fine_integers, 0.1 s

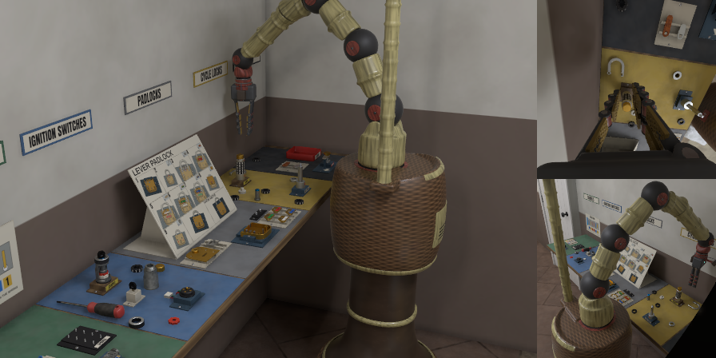R 622 -135 200, -1 1 -100, -98 -22 1, 24. Base. Camera -496 2131 892, 39 -86 -34, -91 -41 0
62235,-13451,20040,24507,-19642,-266,2441,0,0,0

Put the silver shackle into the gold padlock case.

63543,-15953,16162,25929,-17630,-163,2442,-1,0,0
